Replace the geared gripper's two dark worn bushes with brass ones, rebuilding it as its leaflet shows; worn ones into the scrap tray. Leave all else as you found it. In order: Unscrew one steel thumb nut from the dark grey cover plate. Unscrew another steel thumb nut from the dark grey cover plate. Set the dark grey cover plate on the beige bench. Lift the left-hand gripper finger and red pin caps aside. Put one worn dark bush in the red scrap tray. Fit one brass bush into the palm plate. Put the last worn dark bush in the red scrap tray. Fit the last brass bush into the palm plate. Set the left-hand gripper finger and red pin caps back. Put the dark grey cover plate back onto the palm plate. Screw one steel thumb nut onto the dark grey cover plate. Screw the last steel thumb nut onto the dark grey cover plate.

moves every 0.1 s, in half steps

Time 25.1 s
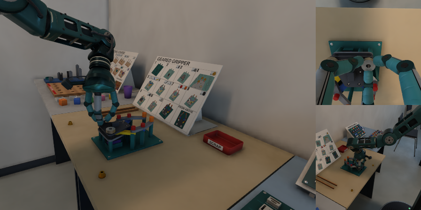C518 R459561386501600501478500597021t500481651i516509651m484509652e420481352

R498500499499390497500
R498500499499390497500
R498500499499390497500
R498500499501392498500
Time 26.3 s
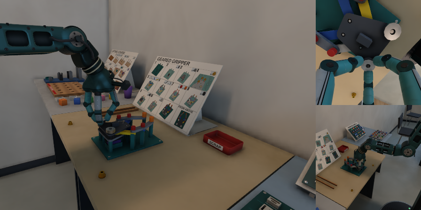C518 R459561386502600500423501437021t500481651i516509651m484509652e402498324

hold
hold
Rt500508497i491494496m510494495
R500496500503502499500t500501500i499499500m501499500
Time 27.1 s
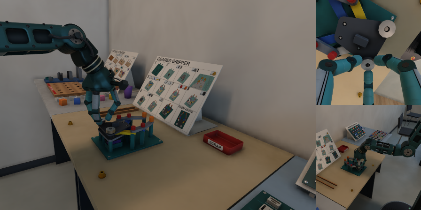C518 R459560386501600500416501446026t500478652i518510652m482511652e402498325

R500500500502598501500
R501500503502604501500
R501500503502606501500
R501500503500608500500
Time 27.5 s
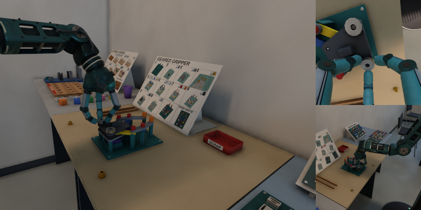C518 R459560386501600501404500527027t500478651i518511651m481511652e405495333

R502498501500608500500t500501500
R502498501500608500500
R500500500502608501500
R500500500502608501500
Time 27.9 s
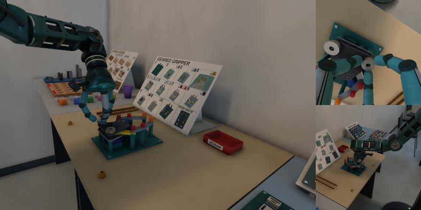C518 R459560386502600502451500587027t500478651i518511651m481511652e413488345

R500500500501606503500
R502498501501606503500
R502498501501606503500
R501498498502608501500
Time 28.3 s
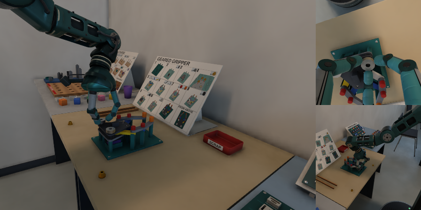C518 R459560386502600501527499596026t500478651i518511651m481511652e424478354

R501498498502608501500
R501500498503608502500t500499500i501501500m499501500
R501500498503608502500
R501500498502606501500t500499501i501501501
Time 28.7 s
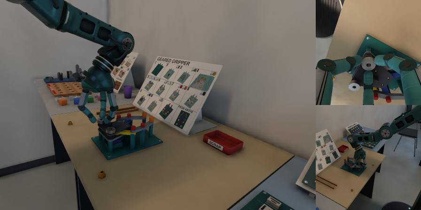C518 R459560386502600501582498557028t500478651i519511651m481511652e431475352

R500500500502606501500t500499501i501501501m499501501
R500500500503608502500t500499501
R499500497503608502500t500499500i501501500
R499500497503606499500t500499500
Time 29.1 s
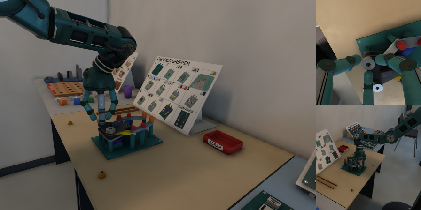C518 R459560386501600501598499482031t500477652i520512652m479512653e428483341

R498502499503606499500
R500502500502606501500
R500500500502608501500
R498500499503608499500
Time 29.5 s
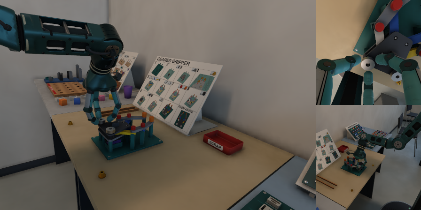C518 R459560386501600500549499413032t500476652i521512652m479512653e418492331

R498500499503608499500
R498500499503606499500
R498500499503604499500
R498502499503602499500
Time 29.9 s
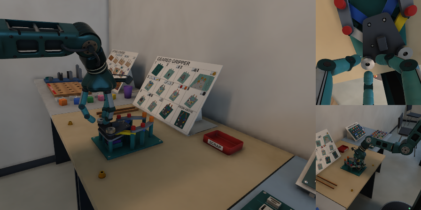C518 R459560386501600501474501403032t500476652i521512652m479512653e406497324

R499504502501582498500
R501506503501552498500
R499506502500524500500
R500504500500508500500
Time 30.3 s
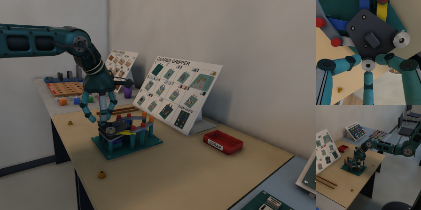C518 R459561386501600501444502417032t500476652i521512652m479512653e403498323

hold
hold
R498500499t500501500m501499499
R498500499499498502500t500505500i497498500m505497499
R500500500499496502500m504497500
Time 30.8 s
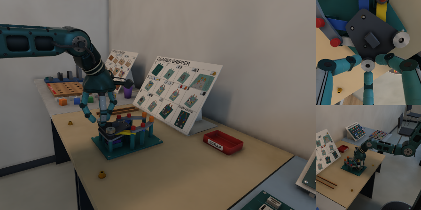C518 R459561386502600501444502417031t500477652i521512652m480512652e403498323

R502500501500496500500t500502500i497498500
R500500500500496500500t500499500i497498500m499500500
R499500497500488500500i496498501
R499500497500458500500t500506498i495497498m507496497
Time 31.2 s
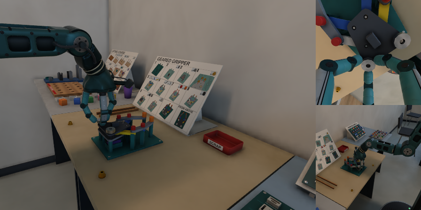C518 R459561386501600501449502414026t500478653i518510653m482510652e403498323

R500502500498426499500t500511496i490494494m512493494
R499502502498406499500t500510496i493496495m509495496
R500500500498396499500t500510496i491495495m510494496
R500500500500392500500t500511495i489493494m511493495
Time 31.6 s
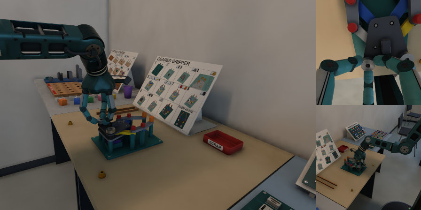C518 R459561386502600500509500400022t500480652i517510652m485509651e409496326

R502500501499390502500t500512495i487492493m513493494
R502498501497390501500t500514494i485491492m515492492
R500498500498390499500t500515493i483490490m517491490
R499500502498392499500i483490490
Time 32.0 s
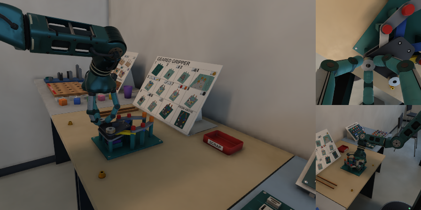C518 R459561386502600501578499437021t500481652i517510652m485509652e421490334

R499498502498392499500
R499498502497392501500
R499498502497390501500
R497498501498390499500
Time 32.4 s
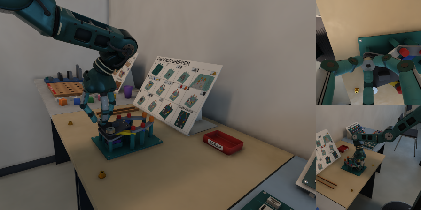C518 R459561386501600501599499511021t500481652i517510651m485509651e430479346

R497498501498392499500
R497498501497392498500
R498498499497390498500m518491490
R498500499498390496500m518491490
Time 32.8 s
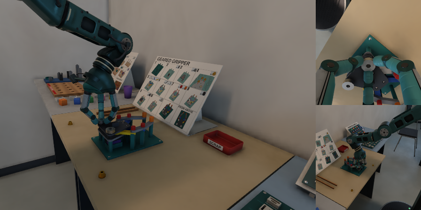C518 R459561386501600501562499578021t500481652i516510651m485509652e430473355

R498500499498390496500m519491490
R498500499499390497500i484490491m519491490
R498500499499390497500i484490491m519491489
R498500499498390496500m519491489
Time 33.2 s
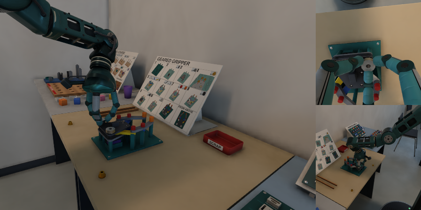C518 R459561386500600502498498600021t500481652i516509651m484509652e420481352

R498500499498390496500m519491489
R498500499499390497500m520491489
R499500497499390497500m519491489
R499500497501390496500m519491489
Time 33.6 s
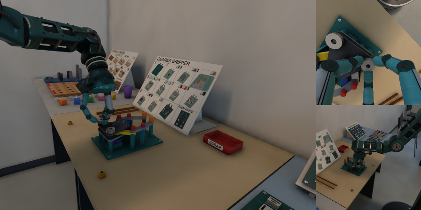C518 R459561386500600500421500561021t500481652i516509651m484509652e410490342

R499500497501390496500m520491489
R499498497501390498500m520491489
R499498497501390498500i485491492m520491489
R499500497502394497500m520492489
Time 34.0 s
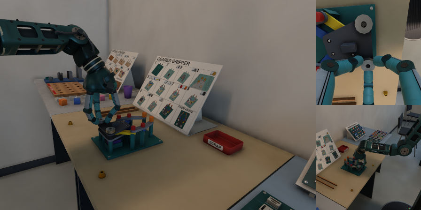C518 R459561386500600500401500486021t500481652i516509651m485509652e404496330

R499498497502400497500m520492489
R501498498502420497500m520492489
R501498498502458497500m520492489
Rm520492489
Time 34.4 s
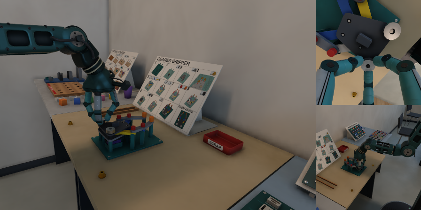C518 R459561386501600500422501437021t500481652i516509651m485509652e402498324

Rm520492489
Rm520492489
Rt500508497i491495496m511495495
Rt500501500i499499500m501499500
R501496498502502501500t500499500i501500500m499500500
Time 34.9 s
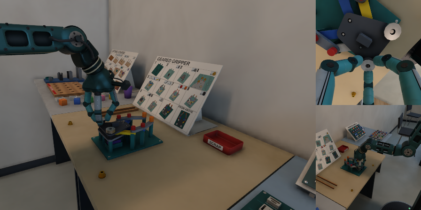C518 R459560386501600501423502436023t500479653i517510652m483510652e402498324

R501494498t500499500i501501500m499501500
R500496500500520500500t500499499i502501499m499501499
R500498500500556500500t500499499
R499498502502586501500t500499499i501501500m499500499
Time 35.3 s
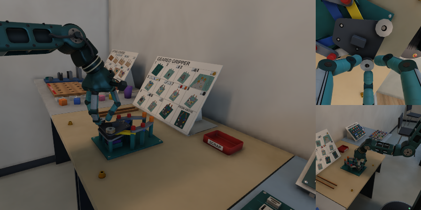C518 R459560385501600501409501459027t500477652i518511651m481511652e402498325

R501498503502602501500
R501500503500606500500
R501500503500608500500
R501500503500608500500
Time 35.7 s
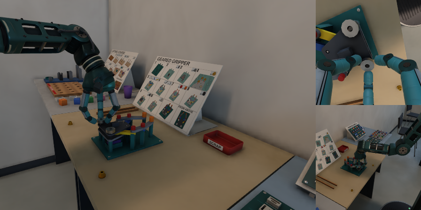C518 R459560386501600501406500535028t500477652i519511651m481511651e405495334

R502498501500608500500
R502498501502608501500
R500500500502608501500
R500500500501606503500
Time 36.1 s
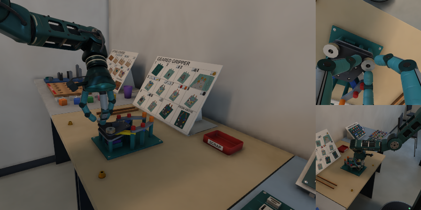C518 R459560386502600502458499591029t500477652i519511651m481511651e414487346

R500500500501606503500
R502498501501608503500
R503498499501608503500
R501498498502606501500
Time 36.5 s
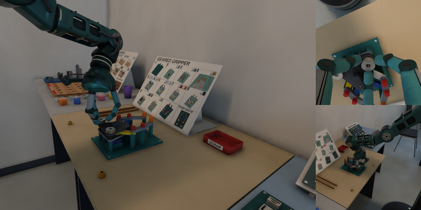C518 R459560386501600501534499594028t500477652i519511651m481511651e425477354

R501500498502606501500i501500500m499500500
R501500498502608501500m499501501
R501498498502608501500i501501501
R500500500503608502500t500499501
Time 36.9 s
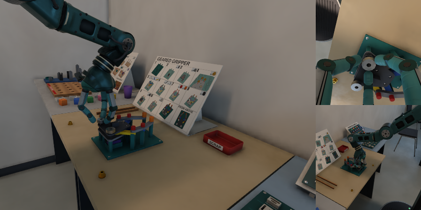C518 R459560386502600500591498542030t500477652i520512652m480512652e431475351

R500500500503606502500i501501501
R501500498502606501500
R501500498502608501500m499500500
R498502499502608501500
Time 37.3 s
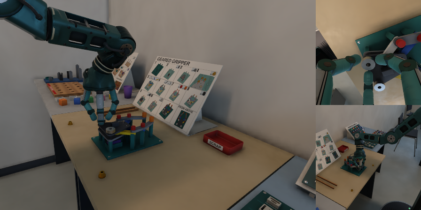C518 R459560386501600500594499466032t500476653i521512653m479512652e427484340

R498502499503608499500
R498500499503606499500
R498500499503606499500
R500500500503608499500
